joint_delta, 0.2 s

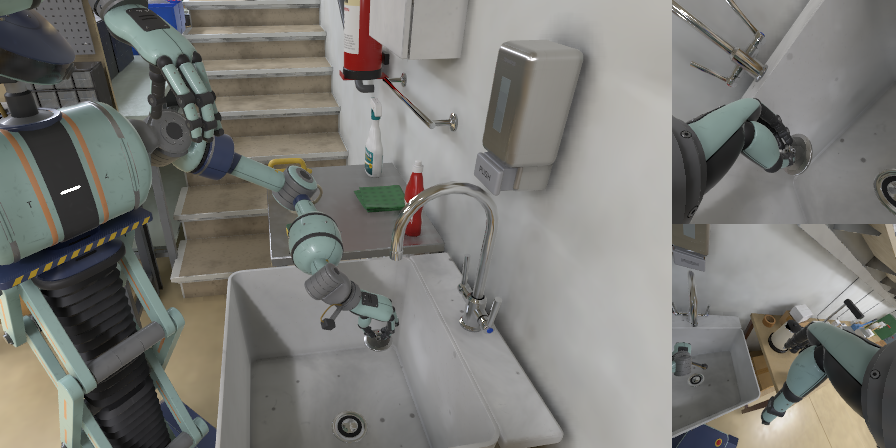R joints 150 11 -92 95 -68 91 -96, 379 62 837, 0 0 -100, 100 0 0, 96, tips 15 -12 123, 21 106 124, 4 106 125, -13 107 122. L joints 30 54 -55 105 9 -88 80, 506 399 259, -5 26 -96, -80 -59 -12, 12, tips 16 -31 124, 24 -58 125, 6 -59 125, -10 -42 56. Torso joints 449. Camera 874 -282 1025, -50 69 -52, 81 59 0

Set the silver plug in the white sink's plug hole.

R500500500501500500501500 L486436473442452502537488t500484495i499506498m500509496r500500500
